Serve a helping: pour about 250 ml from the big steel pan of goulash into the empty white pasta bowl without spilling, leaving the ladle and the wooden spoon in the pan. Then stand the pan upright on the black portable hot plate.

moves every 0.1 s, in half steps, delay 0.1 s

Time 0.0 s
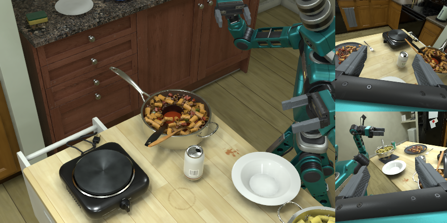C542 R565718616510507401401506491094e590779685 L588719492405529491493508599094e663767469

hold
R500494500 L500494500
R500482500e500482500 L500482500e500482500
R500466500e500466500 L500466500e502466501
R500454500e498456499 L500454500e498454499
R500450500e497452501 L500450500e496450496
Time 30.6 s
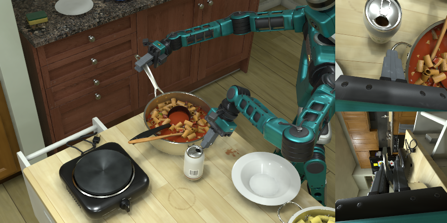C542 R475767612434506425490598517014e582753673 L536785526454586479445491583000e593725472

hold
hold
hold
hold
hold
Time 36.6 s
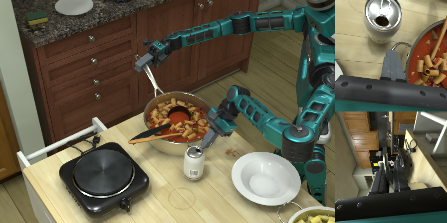C542 R475767612434506425490598516014e582753673 L536785526455586479445491583000e593725472

hold
hold
hold
hold
hold
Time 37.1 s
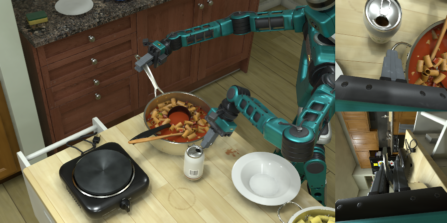C542 R475767612434506425490598516014e582753673 L536785526455586479445491583000e593725472

hold
hold
hold
hold
hold
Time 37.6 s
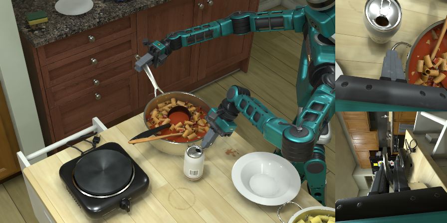C542 R475767612434506425490598516014e582753673 L536785526455586479445491583000e593725472

hold
hold
hold
hold
hold
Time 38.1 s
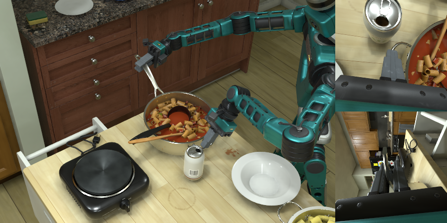C542 R475767612434506425490598516014e582753673 L536785526455586479445491583000e593725472

hold
hold
hold
hold
hold
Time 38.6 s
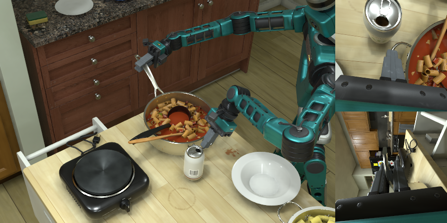C542 R475767612434506425490598516014e582753673 L536785526455586479445491583000e593725472

hold
hold
hold
hold
hold
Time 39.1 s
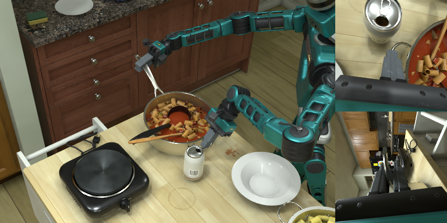C542 R475767612434506425490598516014e582753673 L536785526455586479445491583000e593725472

hold
hold
hold
hold
hold
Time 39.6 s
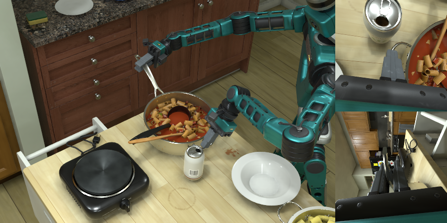C542 R475767612434506425490598516014e582753673 L536785526455586479445491583000e593725472

hold
hold
L502488501504502504500
L504476502510504507500
R507496504496502498500 L504470504515506510500
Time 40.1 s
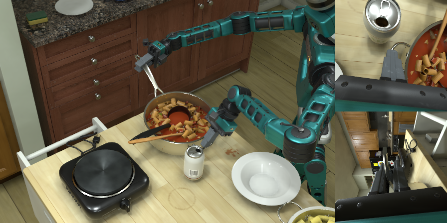C542 R475767612435506425490598516014e582753673 L536784526453586481446488583000e595725472

R512500511496504498500 L505472507520506513522
R519502521496506498500 L504478509522506514500
R522500527496508498500 L505486507522508514500
R522502531495510497500 L505492507521508515500
R521504533495510497500 L505496507521506515500
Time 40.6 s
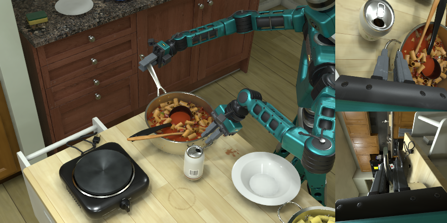C542 R479769616430506429491598516014e585755680 L537778528442581501454466582021e607728465

R519506537496510498500 L504500509522506514500
R519504537496510498500 L504504509522508514500
R519504539496510498500 L504508506521508515500
R519506537496510498500 L506512505522508514500
R520504535496510498500 L505512507522508514500
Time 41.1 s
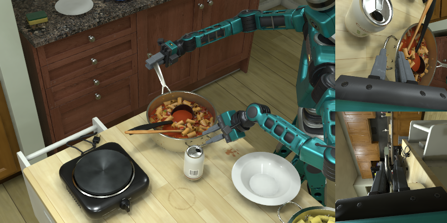C542 R485772624424505435493598516013e593760689 L538779530432570522465443575022e621732462

R520502535496508498500 L505514507520506514500
R516500531496506500500 L504514504517504511500
R511500523498506499500 L504512504512504506500
hold
L502502501502500501500
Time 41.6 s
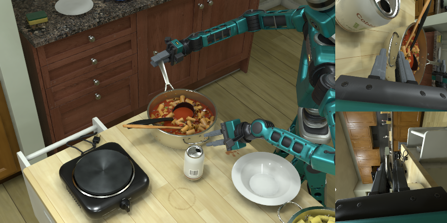C542 R489774630420505441494598516013e599763695 L539783531427559535475429566022e630734461

hold
R501496507
hold
hold
hold
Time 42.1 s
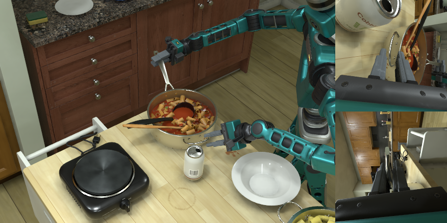C542 R490773630420505441494598517013e600763695 L539783531427559535475429566022e630734461

hold
hold
hold
hold
hold
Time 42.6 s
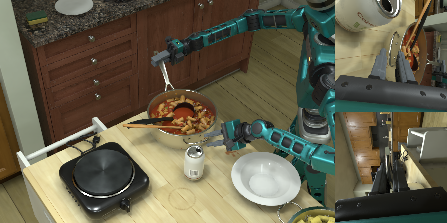C542 R490774630420505441494598517013e600763695 L539783531427559535475429566022e630734461

hold
hold
hold
hold
hold
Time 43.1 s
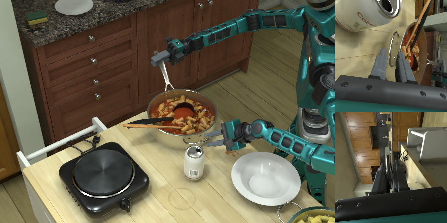C542 R490774630420505441494598517013e600763695 L539783531427559535475429566022e630734461

hold
hold
R499498506
hold
hold
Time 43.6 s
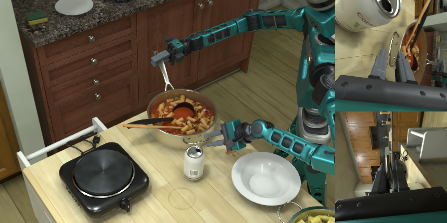C542 R490774630420505441494598517013e600763695 L539783531427559535475429566022e630734461

hold
hold
hold
hold
hold
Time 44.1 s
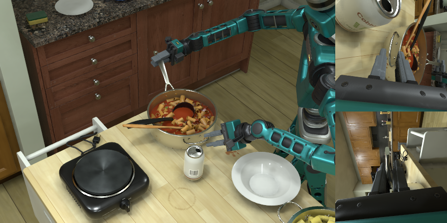C542 R490774630420505441494598517013e600763695 L539783531427559535475429566022e630734461

hold
hold
hold
hold
hold
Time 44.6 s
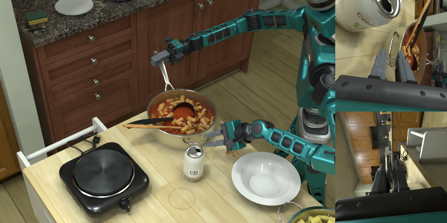C542 R490774630420505441494598517013e600763695 L539783531427559535475429566022e630734461

hold
hold
hold
hold
hold
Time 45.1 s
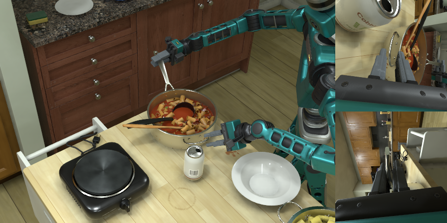C542 R490774630420505441494598517013e600763695 L539783531427559535475429566022e630734461

hold
hold
L500500500
L490506502
L478512504499502502500
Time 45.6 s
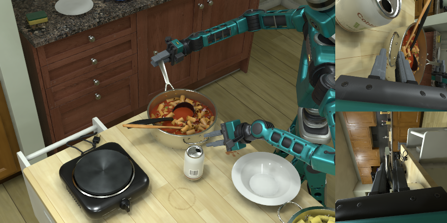C542 R490774630420505441494598517013e600763695 L539783531427559535475429566022e630734461

L470518510
L468522511
L470522511
L474520511500502500500
L481516511
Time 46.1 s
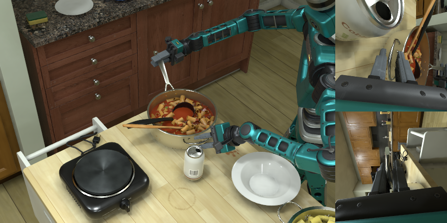C542 R490774630420505441494598517013e600763695 L530789534427558536476429567022e618733462

L487510509
L493506505
L496502503
hold
hold
